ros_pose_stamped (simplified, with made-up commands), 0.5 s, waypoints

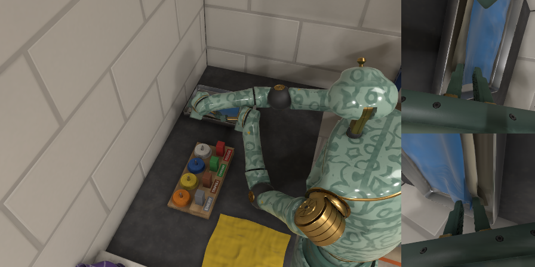R 767 -150 834, 52 -43 -74, -17 80 -58, 17. L 568 -192 836, 46 -53 -71, 17 -74 65, 17. Base. Camera 91 748 1987, 38 -52 -77, -84 -54 -5
right_pose: {position: {x: 0.7665, y: -0.1498, z: 0.8341}, orientation: {x: -0.162, y: 0.919, z: -0.273, w: 0.233}}
right_gripper: {position: 0.0170}
left_pose: {position: {x: 0.5680, y: -0.1919, z: 0.8364}, orientation: {x: 0.912, y: 0.161, z: 0.195, w: 0.324}}
left_gripper: {position: 0.0172}
base: {forward: 0.0000, left: 0.0000, turn_left: 0.000}

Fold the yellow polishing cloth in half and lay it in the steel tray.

right_pose: {position: {x: 0.7620, y: -0.1458, z: 0.8431}, orientation: {x: -0.162, y: 0.919, z: -0.274, w: 0.233}}
left_pose: {position: {x: 0.5652, y: -0.1890, z: 0.8423}, orientation: {x: 0.912, y: 0.161, z: 0.195, w: 0.324}}
base: {forward: 0.0000, left: 0.0001, turn_left: -0.001}
